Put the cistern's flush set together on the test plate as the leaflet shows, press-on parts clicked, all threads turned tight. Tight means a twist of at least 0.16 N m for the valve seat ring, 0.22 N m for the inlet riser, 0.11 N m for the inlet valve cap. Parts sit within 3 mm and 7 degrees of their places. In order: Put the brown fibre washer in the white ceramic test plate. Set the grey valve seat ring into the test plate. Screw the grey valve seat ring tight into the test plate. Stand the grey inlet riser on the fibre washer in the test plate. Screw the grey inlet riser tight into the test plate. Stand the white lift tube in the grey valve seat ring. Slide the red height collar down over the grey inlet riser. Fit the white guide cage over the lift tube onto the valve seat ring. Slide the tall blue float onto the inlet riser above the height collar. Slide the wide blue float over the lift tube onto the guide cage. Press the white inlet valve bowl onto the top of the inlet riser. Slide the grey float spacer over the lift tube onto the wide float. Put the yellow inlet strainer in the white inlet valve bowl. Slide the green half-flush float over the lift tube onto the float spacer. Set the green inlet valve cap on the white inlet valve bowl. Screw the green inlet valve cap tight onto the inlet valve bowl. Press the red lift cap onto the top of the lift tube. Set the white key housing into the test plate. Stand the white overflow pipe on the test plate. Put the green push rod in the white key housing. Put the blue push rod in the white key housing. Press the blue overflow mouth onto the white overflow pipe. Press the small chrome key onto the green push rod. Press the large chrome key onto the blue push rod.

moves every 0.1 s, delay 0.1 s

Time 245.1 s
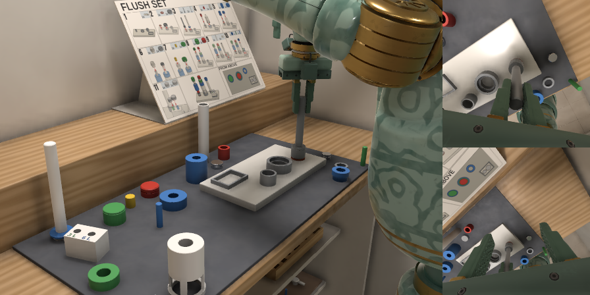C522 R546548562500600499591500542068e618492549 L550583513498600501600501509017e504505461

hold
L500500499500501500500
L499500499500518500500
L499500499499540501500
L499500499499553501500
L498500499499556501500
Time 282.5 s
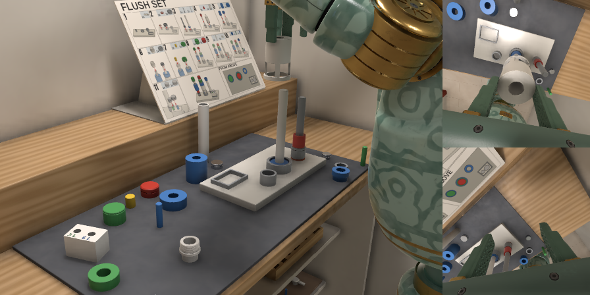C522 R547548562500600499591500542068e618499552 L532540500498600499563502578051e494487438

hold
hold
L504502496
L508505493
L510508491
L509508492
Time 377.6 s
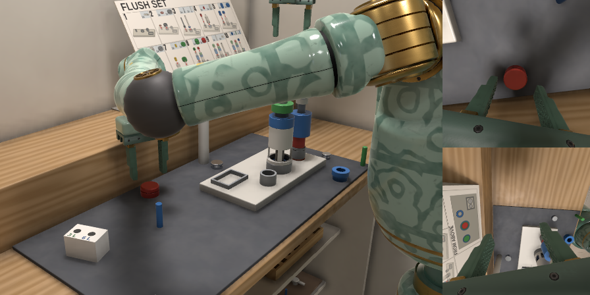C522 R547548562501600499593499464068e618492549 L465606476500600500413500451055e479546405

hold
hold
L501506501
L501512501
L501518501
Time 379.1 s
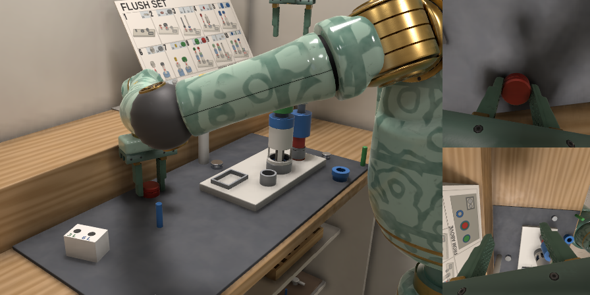C522 R547548562501600499593499464068e618492549 L465616477500600500413500451038e481550406

L500494499500500500490
L501485500500500500490
L504471501
L508457502
L516451504
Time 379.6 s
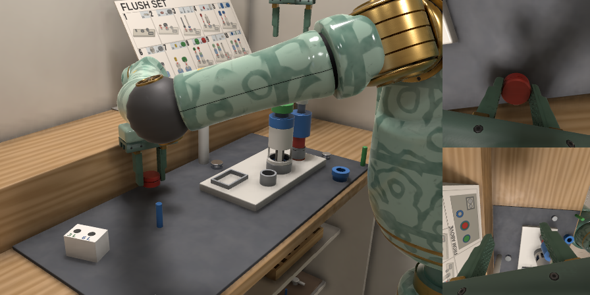C522 R547548562501600499593499464068e618492549 L466608477499600500413500451038e480548405

L526451507
L535456509
L541462511
L545468512
L548470514
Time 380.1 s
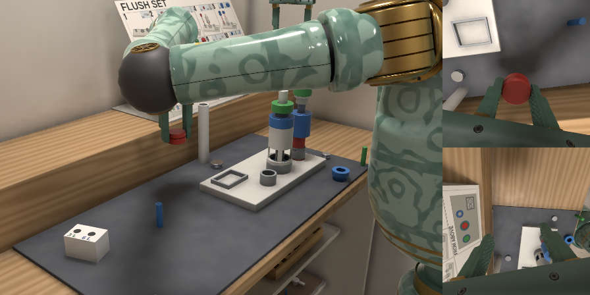C522 R547548562501600499593499464068e618492549 L481585481499600500413499451038e477537407

L549473514
L550473514
L550474513
L550473514
L550473514
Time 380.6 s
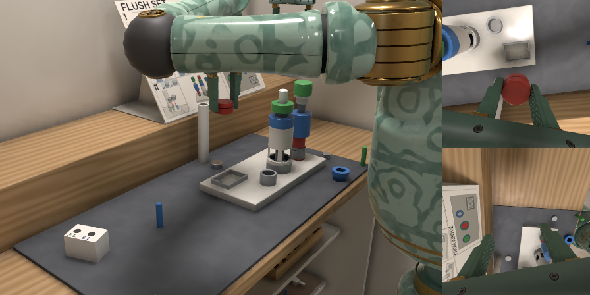C522 R547548562501600499593499464068e618492549 L506572487498600500413499451038e478528419

L550473514
L549475513
L550475513
L542481511
L529492508
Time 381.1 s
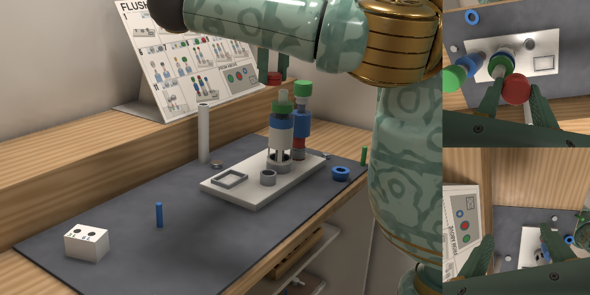C522 R547548562501600499593499464068e618492549 L531559494498600500413499451038e484514437

L515500504
L505502501
hold
hold
hold
L499503501
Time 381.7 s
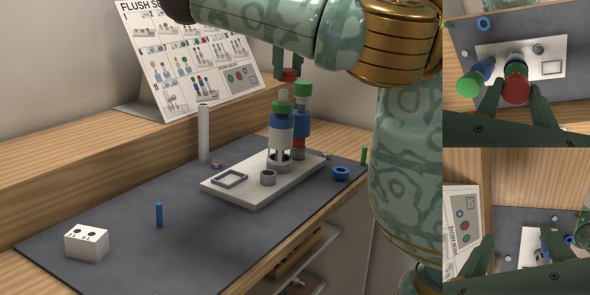C522 R547548562501600499593499464068e618492549 L537558495499600500413499451038e487512443

L498506503
L498508503
L498508503
L499508501
L500507500
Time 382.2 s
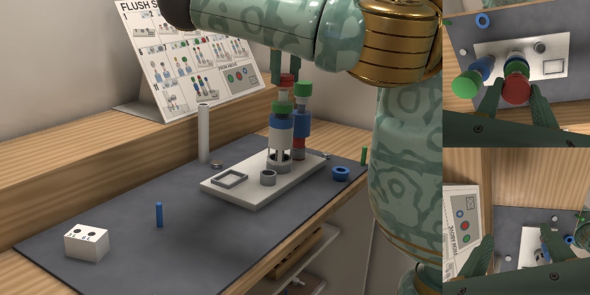C522 R547548562501600499593499464068e618492549 L536562497499600500413499451038e487515444

L500507499
L500507500
L500507499
L500507499
L500507500
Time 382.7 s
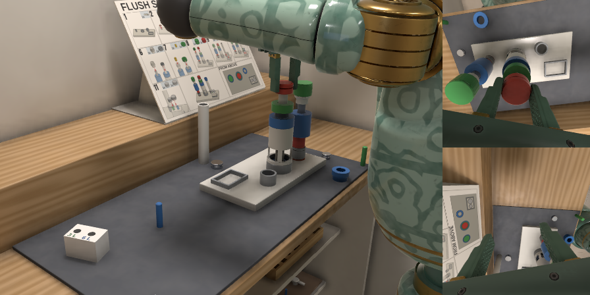C522 R547548562501600499593499464068e618492549 L536566497499600500413499451038e487518444

L501506500
L501505500
L500507499
L500506500500500500500
hold
L500503500
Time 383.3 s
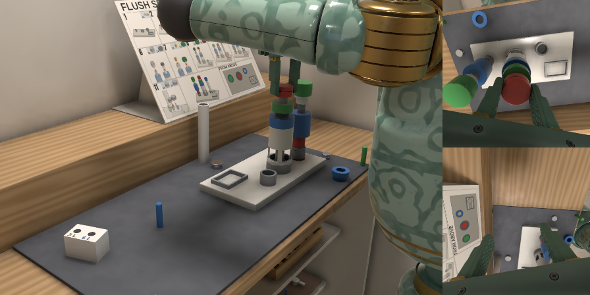C522 R547548562501600499593499464068e618492549 L536567497499600500413499451038e487519444

L500500500
L500499500
hold
L501499499
hold
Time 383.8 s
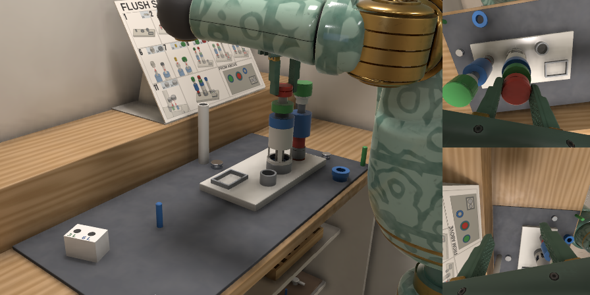C522 R547548562501600499593499464068e618492549 L536567497499600500413499451038e487519444

hold
L500499500500500500512
hold
hold
hold
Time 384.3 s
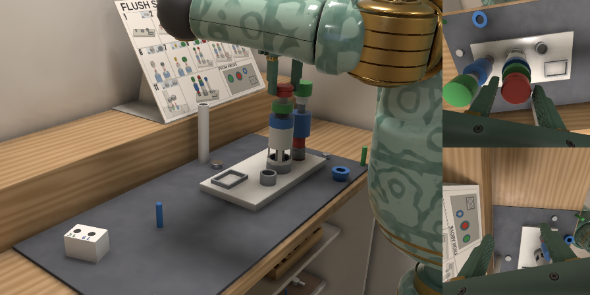C522 R547548562501600499593499464068e618492549 L536567497499600500413499451050e487519444

hold
L501494499
L500484499
L494474494500497500500
L483468485500494500500
L472477475500492500500
L463494468500491499500e482501455
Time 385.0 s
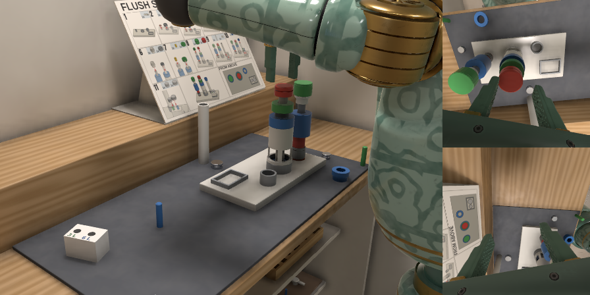C522 R547548563501600499593499464068e618492549 L533558495499600500415499448050e485511440

L460510466500491499500e482515452
L460518466500491500500e485520451
L460522466499491501500
L461523466499492500500
L461523466499492500500
